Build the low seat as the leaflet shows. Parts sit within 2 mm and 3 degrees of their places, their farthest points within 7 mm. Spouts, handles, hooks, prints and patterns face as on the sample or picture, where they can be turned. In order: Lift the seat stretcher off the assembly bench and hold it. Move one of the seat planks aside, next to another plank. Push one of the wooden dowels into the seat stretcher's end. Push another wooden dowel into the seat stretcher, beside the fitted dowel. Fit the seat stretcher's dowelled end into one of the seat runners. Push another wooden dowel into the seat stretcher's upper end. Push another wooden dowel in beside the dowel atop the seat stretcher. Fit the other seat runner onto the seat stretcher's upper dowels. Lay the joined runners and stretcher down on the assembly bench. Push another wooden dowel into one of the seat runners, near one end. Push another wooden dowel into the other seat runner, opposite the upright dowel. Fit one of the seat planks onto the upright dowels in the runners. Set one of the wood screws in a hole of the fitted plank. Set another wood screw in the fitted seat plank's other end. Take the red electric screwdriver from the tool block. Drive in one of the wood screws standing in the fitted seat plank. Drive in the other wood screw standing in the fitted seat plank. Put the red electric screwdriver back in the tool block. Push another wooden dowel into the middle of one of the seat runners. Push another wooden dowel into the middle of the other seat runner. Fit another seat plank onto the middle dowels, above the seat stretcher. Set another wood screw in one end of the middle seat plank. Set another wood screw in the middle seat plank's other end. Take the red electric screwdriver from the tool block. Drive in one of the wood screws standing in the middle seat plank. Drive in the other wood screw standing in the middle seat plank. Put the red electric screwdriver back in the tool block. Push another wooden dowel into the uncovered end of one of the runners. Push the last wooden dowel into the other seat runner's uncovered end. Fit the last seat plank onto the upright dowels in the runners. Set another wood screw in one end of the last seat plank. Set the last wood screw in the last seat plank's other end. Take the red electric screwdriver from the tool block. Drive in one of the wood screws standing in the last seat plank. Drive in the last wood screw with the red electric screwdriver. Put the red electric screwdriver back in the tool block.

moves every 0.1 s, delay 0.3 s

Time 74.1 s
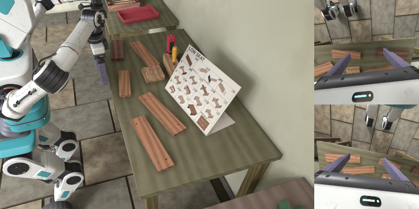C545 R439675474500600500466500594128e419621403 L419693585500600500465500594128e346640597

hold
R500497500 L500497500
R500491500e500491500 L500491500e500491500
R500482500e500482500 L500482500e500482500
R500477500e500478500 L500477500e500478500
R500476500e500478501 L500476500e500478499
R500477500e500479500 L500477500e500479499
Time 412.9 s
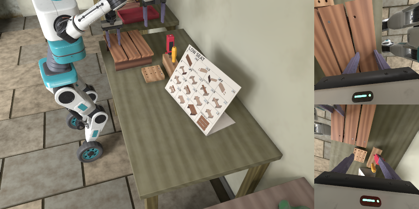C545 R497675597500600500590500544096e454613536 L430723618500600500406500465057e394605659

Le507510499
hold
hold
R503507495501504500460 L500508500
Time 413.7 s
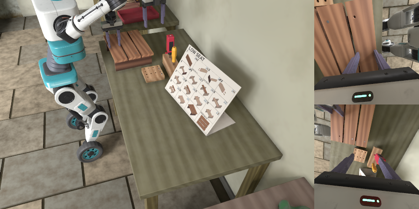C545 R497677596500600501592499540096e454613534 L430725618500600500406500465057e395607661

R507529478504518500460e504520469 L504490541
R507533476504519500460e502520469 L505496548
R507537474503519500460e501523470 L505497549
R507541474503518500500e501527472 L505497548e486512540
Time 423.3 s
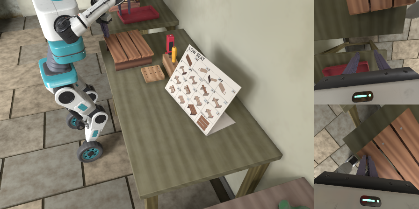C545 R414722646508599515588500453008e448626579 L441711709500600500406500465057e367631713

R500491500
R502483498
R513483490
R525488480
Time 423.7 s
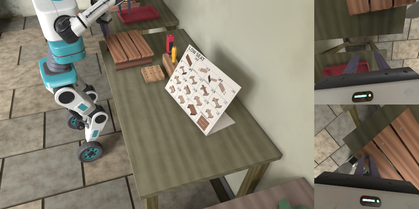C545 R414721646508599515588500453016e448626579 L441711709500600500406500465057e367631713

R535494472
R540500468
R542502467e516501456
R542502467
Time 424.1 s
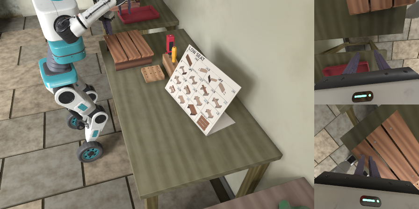C545 R422715640508598516588500453016e451623571 L441711709500600500406500465057e367631713

R542502467
R541503466
R542502467
R541501467
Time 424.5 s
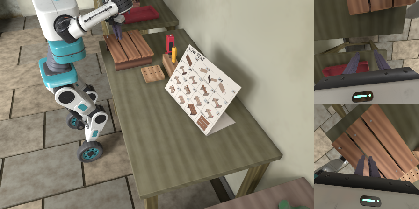C545 R438715627508598516588501453016e459623551 L441711709500600500406500465057e367631714

R541502467e498507461
R542502467
R542501467
R542502467
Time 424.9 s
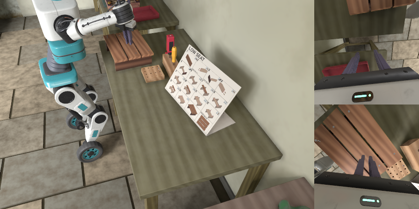C545 R458716611507598516588501453016e462628531 L441711709500600500406500465057e367631714

R542503467
R541505468
R538514470e496510482
R536523471e498511488
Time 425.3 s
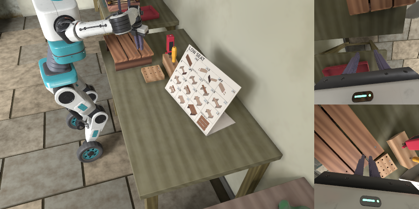C545 R477717596507598516588501453016e460633515 L441711709500600500406500465057e367631713

R535528472
R533529474
R525522481
R515513489
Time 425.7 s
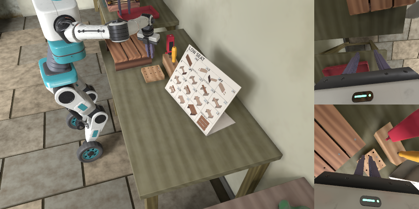C545 R493724583507599515588501453016e458638507 L441711709500600500406500465057e367631714

R507505495 L500500500
hold
R501500500
hold
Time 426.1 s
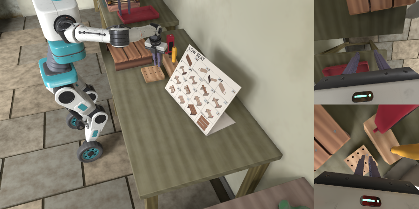C545 R502733576507599515588501453016e458644505 L441711709500600500406500465057e367631713

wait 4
R499499501
hold
hold
hold
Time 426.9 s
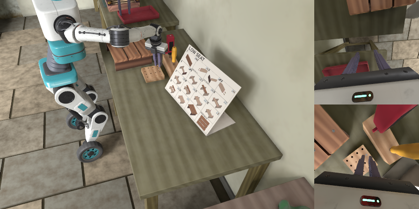C545 R503733575508599515588500453016e458644505 L441711709500600500406500465057e367631713

R501504502
R501508504
R501512505
R501515505
R501515503
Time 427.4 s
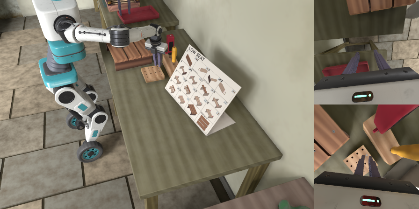C545 R503733576508599515588500453016e459644505 L441711709500600500406500465057e367631713

R500513502
R500507501
R500502500
hold
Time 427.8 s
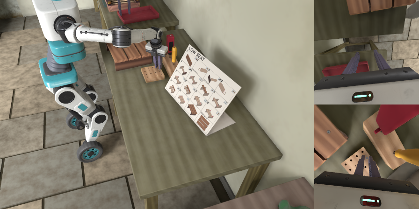C545 R503740578508599515588500453016e460646508 L441711709500600500406500465057e367631713

R500500500500500499484
hold
hold
hold
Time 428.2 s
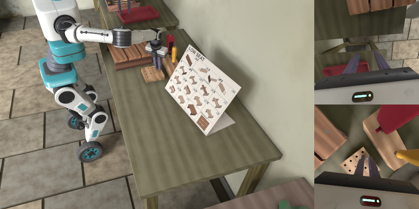C545 R503741578508599515588500453016e461647508 L441711709500600500406500465057e367631713

hold
hold
hold
hold
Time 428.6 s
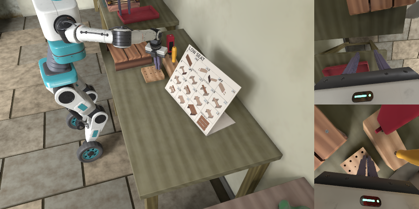C545 R503741578509598515588500453006e460647508 L441711709500600500406500465057e367631713

R500492500
R499483500
R495474501
R488469502e494484493
R474469504
R461472506
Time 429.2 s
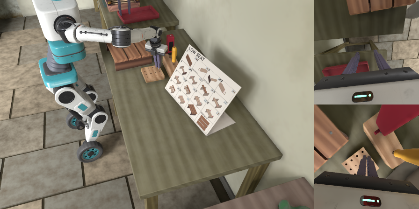C545 R503736578509598515588499453006e460646507 L441711709500600500406500465057e367631713

R456474507500500501500
R457474507
R458475508
R460478507
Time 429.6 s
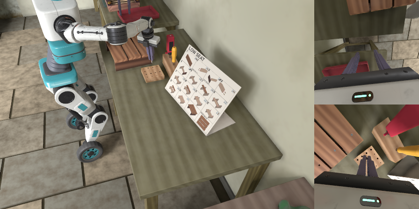C545 R490723580509598515588499453006e456640503 L441711709500600500406500465057e367631713

R466485506e496489499
R471493505
R472496505
R470497505
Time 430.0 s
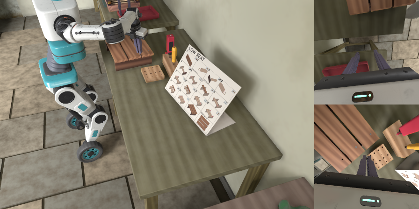C545 R472713583509598515588499453006e453635500 L441711709500600500406500465057e367631713

R463499507
R457502508
R464502507
R477502504e502493509
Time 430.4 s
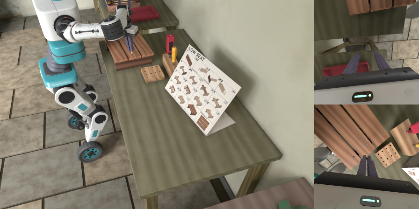C545 R459711585509598515588500453006e453632500 L441711709500600500406500465057e367631713

R489501502e500495504
hold
hold
hold
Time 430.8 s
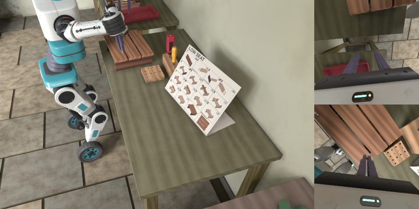C545 R446712588509598515588500453006e454629505 L441711709500600500406500465057e367631713

hold
R502508503
R503515505
R502514504
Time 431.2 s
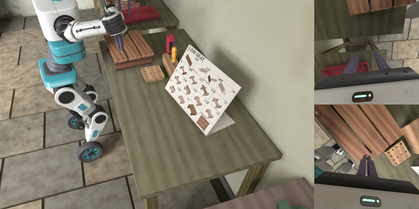C545 R445712588508598515588500453006e454628506 L441711709500600500406500465057e367631713

R501508502
R500506500
R500506500
R500504500
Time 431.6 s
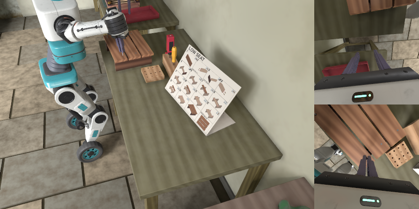C545 R446716589508599515588500453006e456630508 L441711709500600500406500465057e367631713

hold
hold
R500499500
R500494499
R499488498
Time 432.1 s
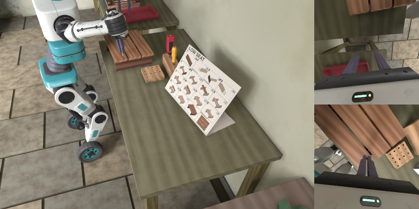C545 R446718589509598515588500453006e456631508 L441711709500600500406500465057e367631713

R498486496
R498489496
R498493497
hold
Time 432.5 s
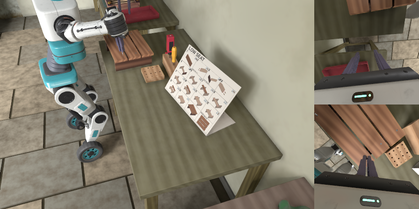C545 R446714589508598516588500453006e456630507 L441711709500600500406500465057e367631713

R500499499
hold
R500500500
hold
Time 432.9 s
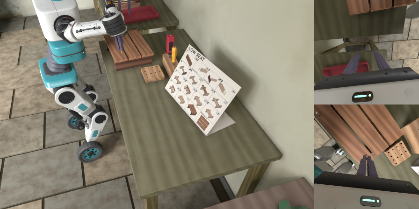C545 R445712588508598515588500453006e454629505 L441711709500600500406500465057e367631713

hold
R501508503e502497506
R503515506e505500510
R502514505
R501509502
R500506500
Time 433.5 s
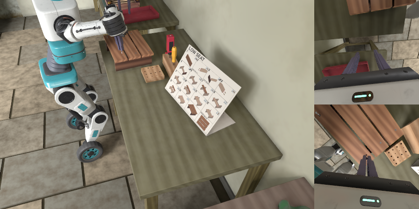C545 R446713588508598515588500453006e455629506 L441711709500600500406500465057e367631713

R500506500
R500504500
hold
hold
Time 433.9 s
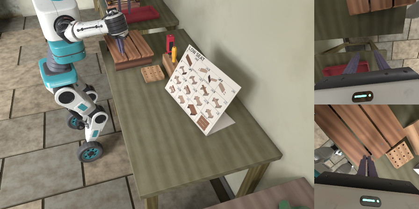C545 R446718589508598515588500453006e456630509 L441711709500600500406500465057e367631713

R500507500
R500512500500500500510
R500509500
hold
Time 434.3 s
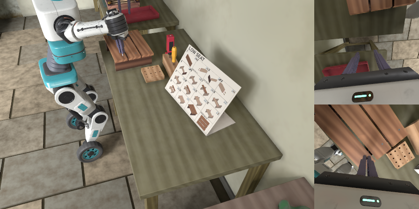C545 R446719590508598516588500453006e456631509 L441711709500600500406500465057e367631713

hold
hold
hold
R500499500
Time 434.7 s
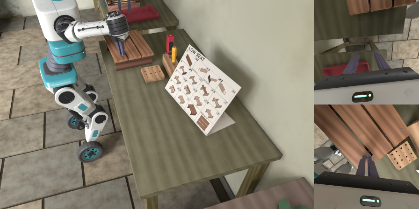C545 R446722590508598516588500453016e457632509 L441711709500600500406500465057e367631713

R500492500
R502483501500501499500
R511480501502504497500
R521482502504507495540
R530486503506510493540
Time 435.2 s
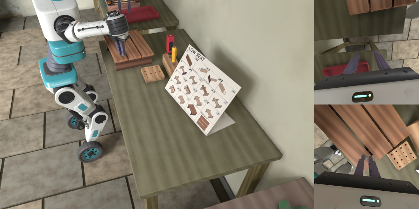C545 R446721590508598516588500453016e457632509 L441711709500600500406500465057e367631713

R535490503507512491540e495500490
R536492503507513491540e496499492
R536493503507513491540e497501494
R537493502507513490520e498503495
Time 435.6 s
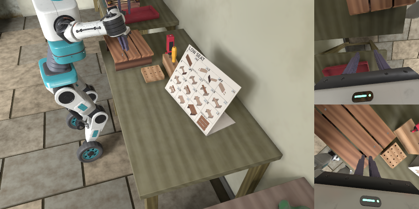C545 R452713590515597519584497446016e454630505 L441711709500600500406500465057e367631713

R537492502507513490500e500503497
R537491502507513490500e501503499
R536492502507513491500e502503501
R536492502508513491500e502503502
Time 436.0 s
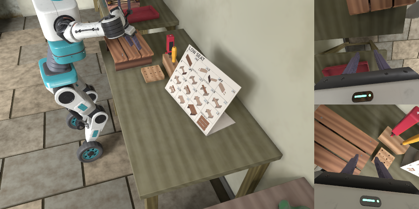C545 R468710591532592524572494430063e453631502 L441711709500600500406500465057e367631713

R536491501508513490500
R536491501507513490500
R536491501507513491500
R536491501507513491500
